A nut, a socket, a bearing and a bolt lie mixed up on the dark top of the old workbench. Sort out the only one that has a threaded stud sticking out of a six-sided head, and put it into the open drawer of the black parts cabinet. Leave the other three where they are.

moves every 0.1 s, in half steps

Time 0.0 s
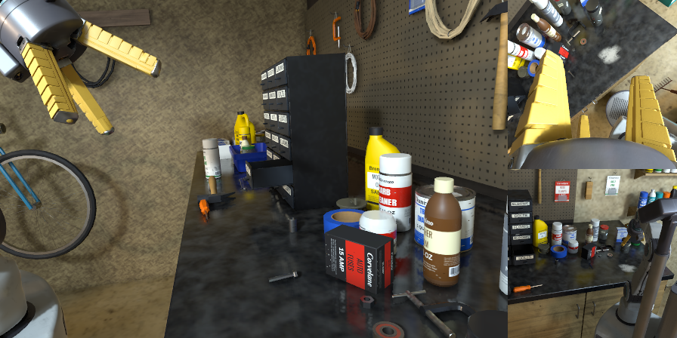C511 R459498351561579492470513405101e357457365

R504500500500500500491
R514508507
R529520514504498496484
R547532523506498494500
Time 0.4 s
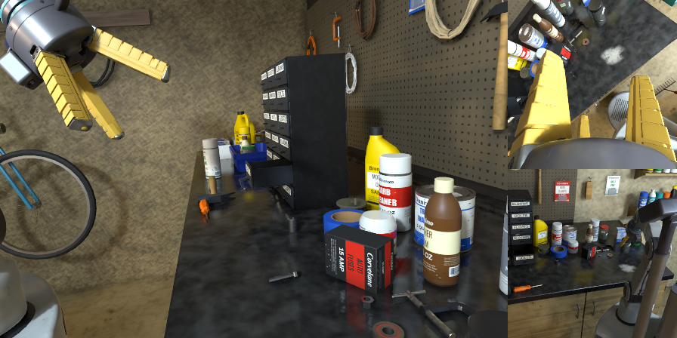C511 R463501352562578493471515405098e359456364

R558542531506496492478
R568552538506494492500
R572558544509494490483
R572560548509494490500
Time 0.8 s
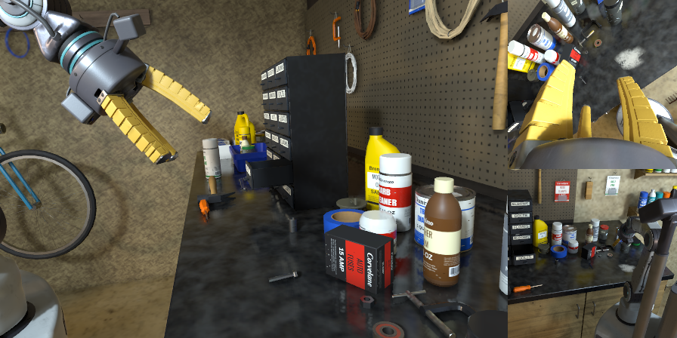C511 R477512360567574500476522405072e370453361

R570562548509494490492
R568566548508494492500
R565568550508494496490
R559568549506496506500
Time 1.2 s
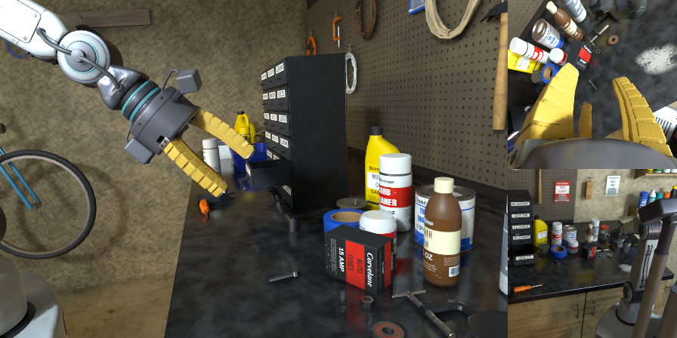C511 R491527370569572506480527406059e389451360

R556570547503496518490
R550568543500496528500
R544566540498496534490
R540564536498498534500
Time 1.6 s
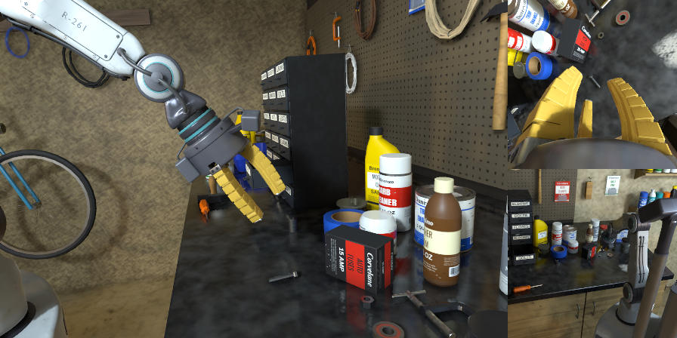C511 R502541378551586508477523405047e412454364

R536566534496498534500
R532568532496498534500
R530568530494498534500
R527566525494498532500
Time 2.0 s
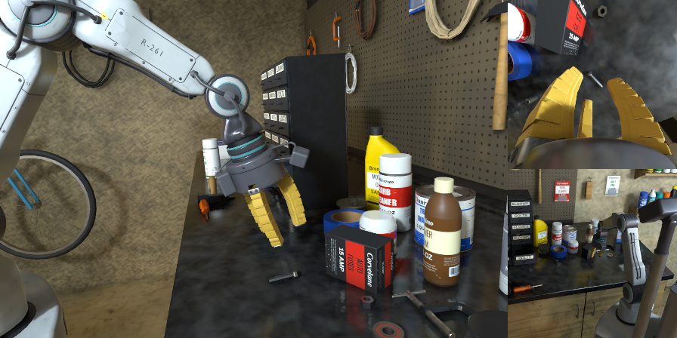C511 R509556385527596505474513404046e433464369

R523562521494498530500
R517556515495498526500
R513548511495500520500
R510538509497500514500
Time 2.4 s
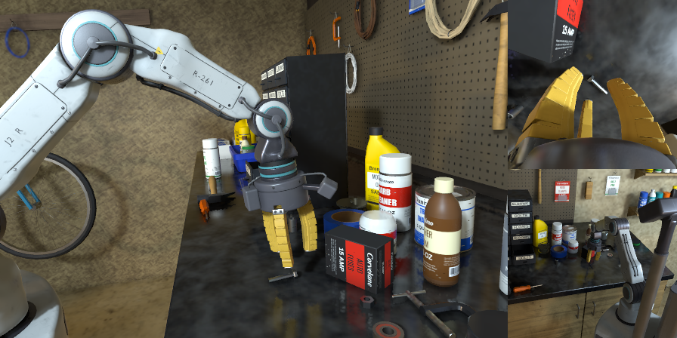C511 R513568388509600502473504404046e448476373

R506530506497500510500
R504518504500500506500
R502508500500500502500
hold
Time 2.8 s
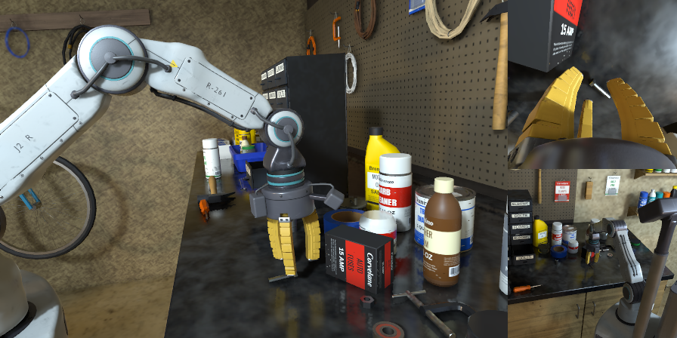C511 R513571388505600501473502404046e452481375

hold
R498498500500500500482
R498502500500498500500
R496506500500496500500
R496508500500496500500
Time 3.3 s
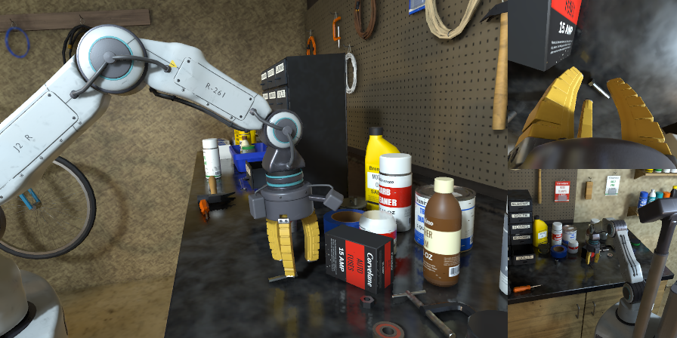C511 R513572388505600501474502403045e452481375

R498508500500496498500
R498510500
R498510500500498500500
R498510500
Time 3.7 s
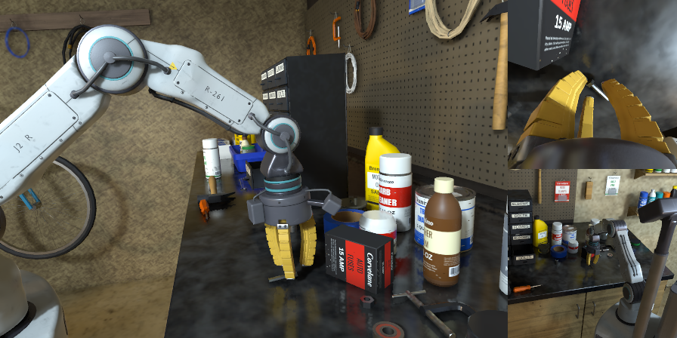C511 R512574388505600501476502403030e452481375

R500510500
R500510500
R500510500
R500510500
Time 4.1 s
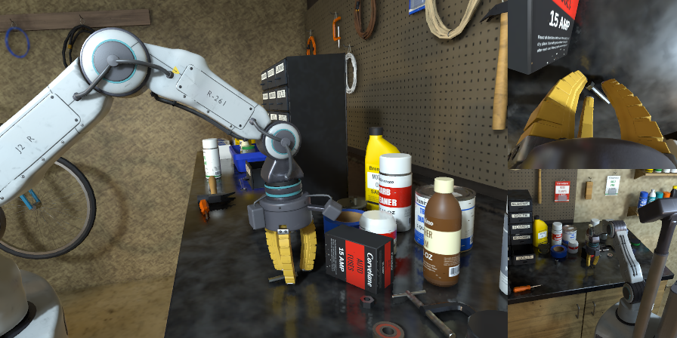C511 R512576388505600501476502403030e453482375

R500510500
R500510500
R500510500
R500510500
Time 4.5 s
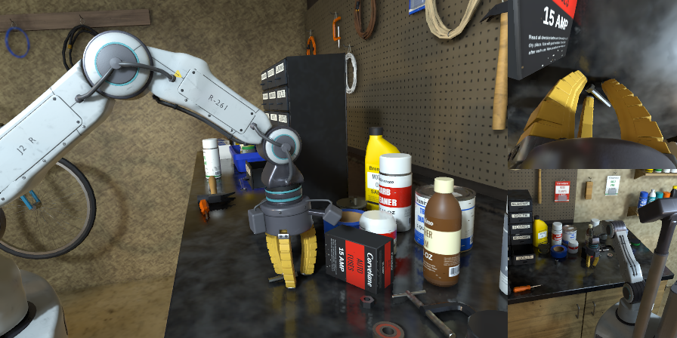C511 R512578388505600501476502403030e454483375

R500512500
R500500500
hold
hold
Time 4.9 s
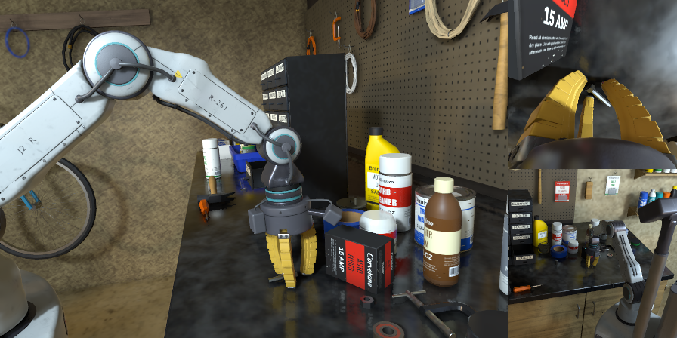C511 R513578388505600501476502403030e454483375

hold
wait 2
R500504498500500500490
R500506498500500500490
R500506498500500500490
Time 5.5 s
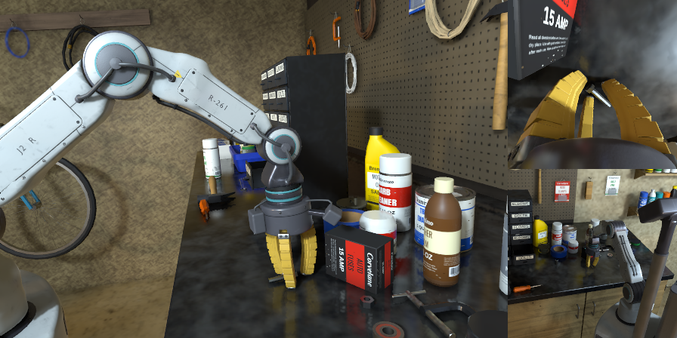C511 R513578388505600501476502403030e454483375

hold
hold
R500506500500500500490
R502506496500500500484
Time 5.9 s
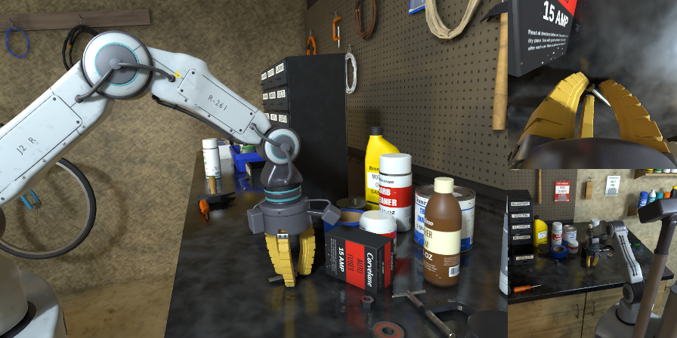C511 R512578389505600501476502403023e454483375

R502506496
hold
hold
hold
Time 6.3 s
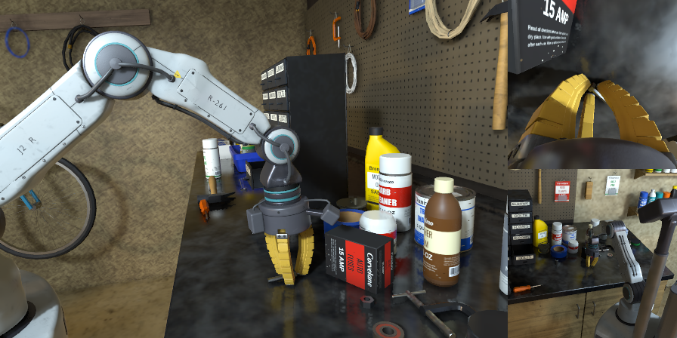C511 R512578389505600501476502403012e454483375

hold
hold
R500500500500500500496
hold
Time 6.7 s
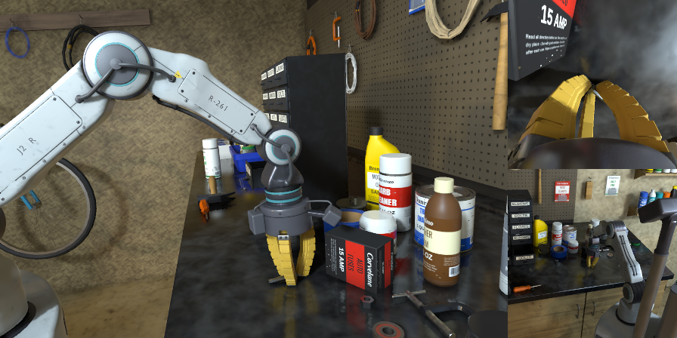C511 R512578388505600501476502403011e454483375

hold
hold
hold
R500484502
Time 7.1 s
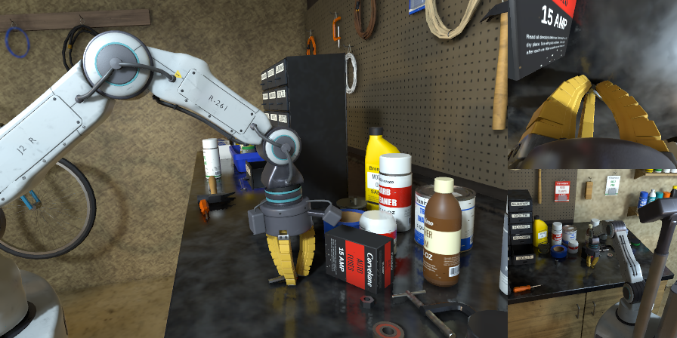C511 R512578388505600501476502403011e454483375

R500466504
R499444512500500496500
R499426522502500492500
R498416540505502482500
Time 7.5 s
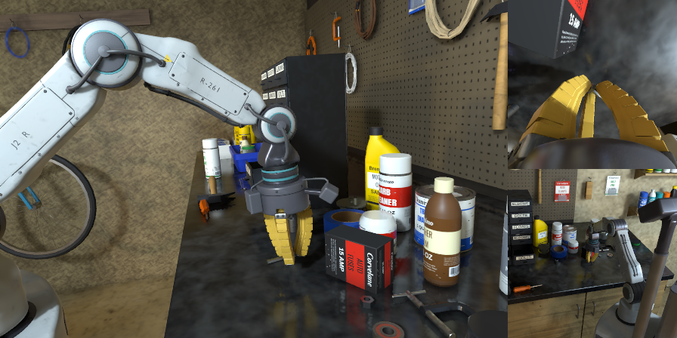C511 R512567391508600502476504403010e449478375

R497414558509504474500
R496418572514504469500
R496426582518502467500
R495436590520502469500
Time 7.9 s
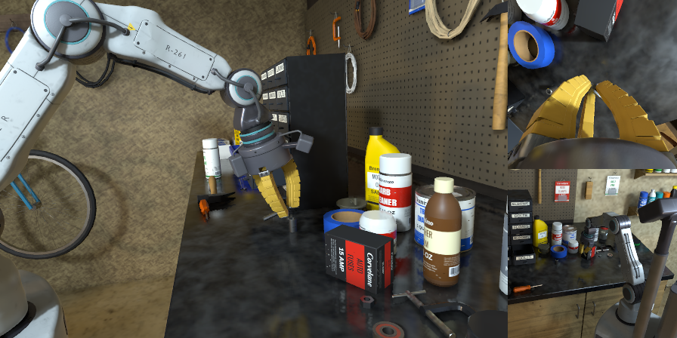C511 R512549406530595511476519405010e436467378

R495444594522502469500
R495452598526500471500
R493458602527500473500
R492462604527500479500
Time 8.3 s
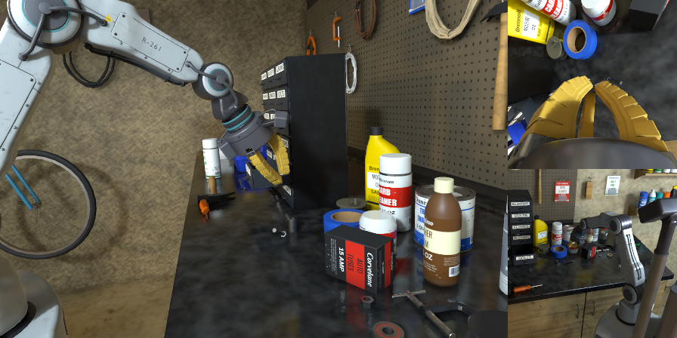C511 R511538426550582527482540410006e427462381

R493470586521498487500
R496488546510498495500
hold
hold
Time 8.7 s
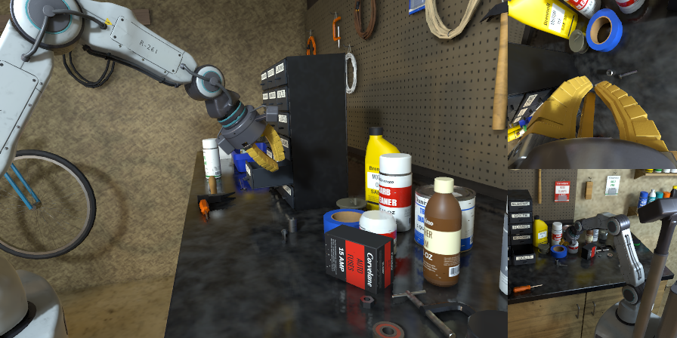C511 R510535437555576534485549414006e425462384

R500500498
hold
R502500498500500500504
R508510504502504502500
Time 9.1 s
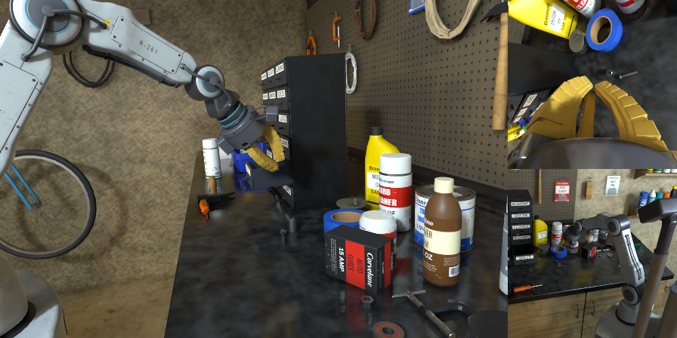C511 R510535437555576534485549414006e425462384

R516524509506508504509
R519536511510514507500
R520542509513520511515
R514550505517524511500
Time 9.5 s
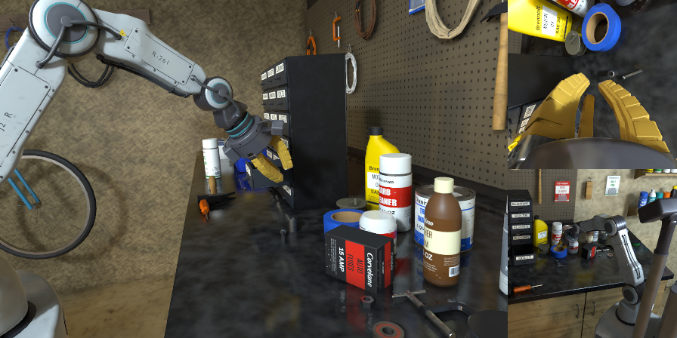C511 R514542440554577534474554420023e430466387

R508556502517528513505
R504554498513526517500
R500548496507524522504
R498542496501522526500
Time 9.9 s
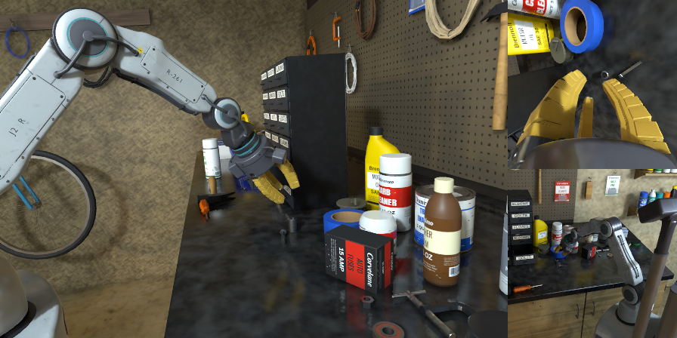C511 R515553440550581531452556433035e435471390

R496536498494518530504
R496532498492516532500
R496530496490516530505
R496532496490516530500
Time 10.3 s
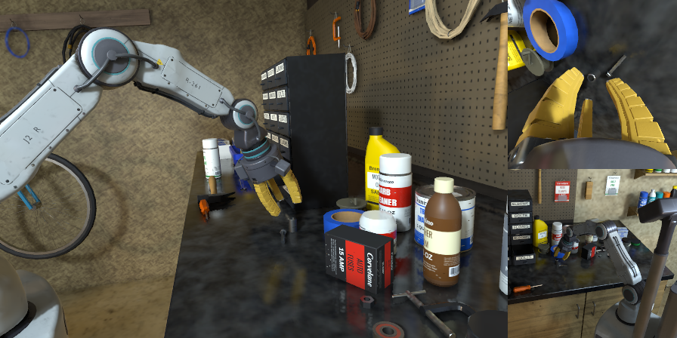C511 R514561439534591521432540438046e442478394

R498532496488518529500
R498530498489516527500
R498526496489514525500
R496524496489510521500
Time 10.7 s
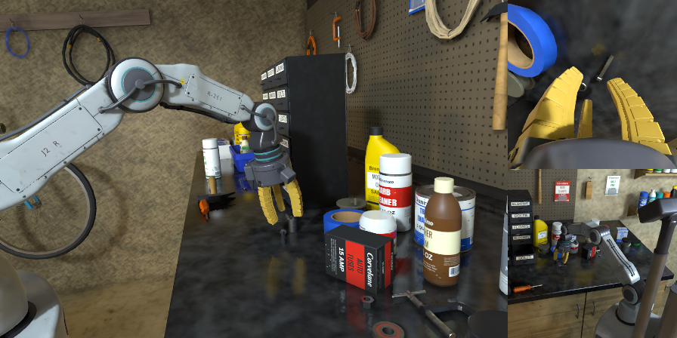C511 R514567439518598511420522444046e449490398

R498522498489506517500
R498518498491502514500
R498514498493502510500
R500506498496500506500
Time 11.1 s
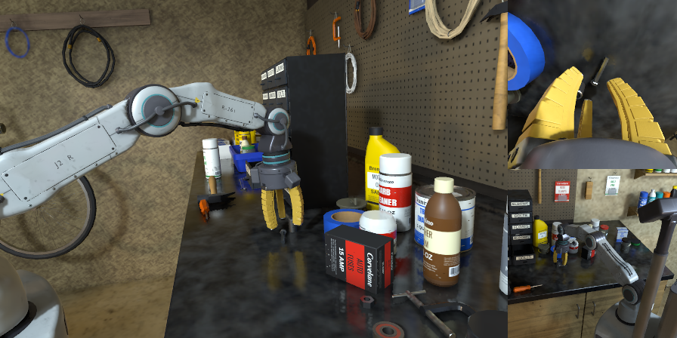C511 R513571438505600503416506447046e454500401

R500502500
R500500500500500500500
hold
hold
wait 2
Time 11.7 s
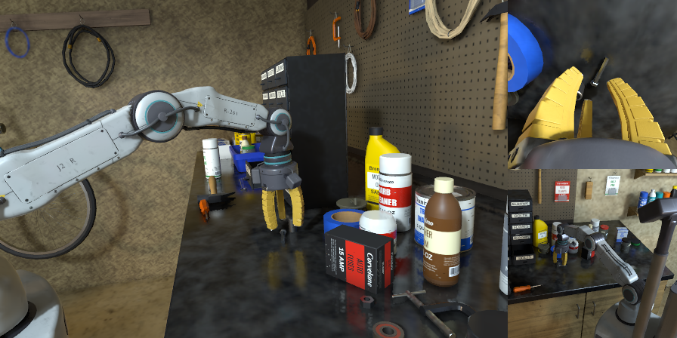C511 R513572438504600503416505446046e455502402

R498498498
hold
hold
R500500498
hold
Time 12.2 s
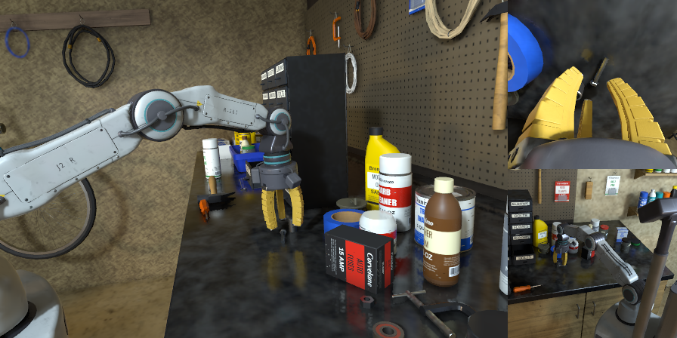C511 R513571438504600503416505446046e454501402

R500502498500502500482
R498504498500506500500
R494508496500508500500
R494508496500506500500
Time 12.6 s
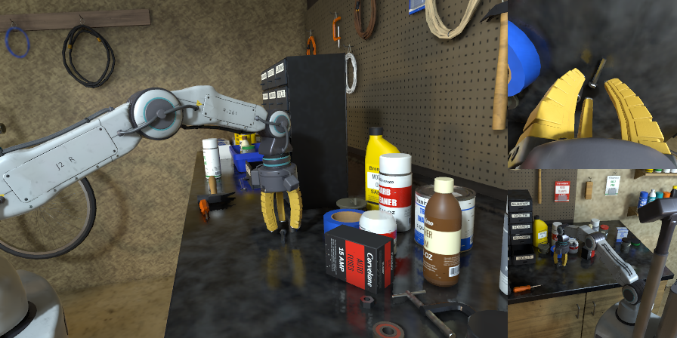C511 R513572438504600503414505449039e454501401

R496508498500506500500
R498510498
R500510500
R500510498
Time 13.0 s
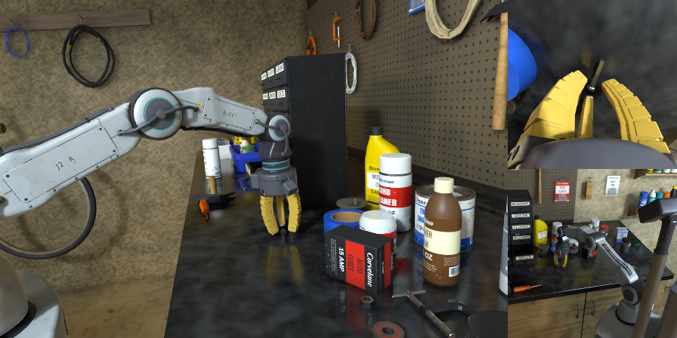C511 R512575438504600503413505452030e454501402

R500510498
R500512498
R500512500
R500510500
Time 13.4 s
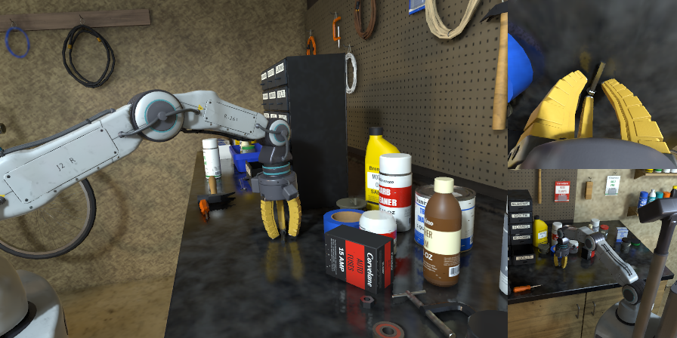C511 R512578438504600503413505452030e455502402

R500510500
R500510498
R500514498
R500518500
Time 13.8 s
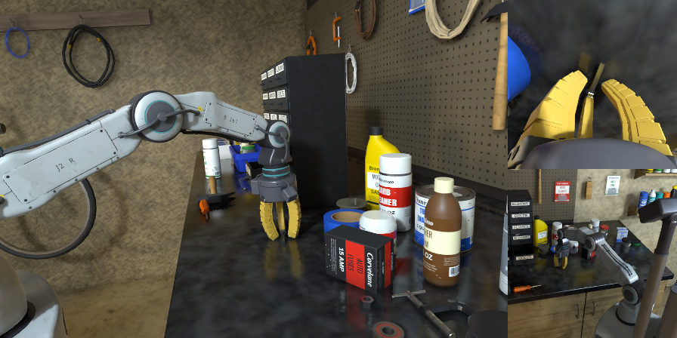C511 R512578438504600503413505452029e455502402

R502500500
hold
hold
hold
hold
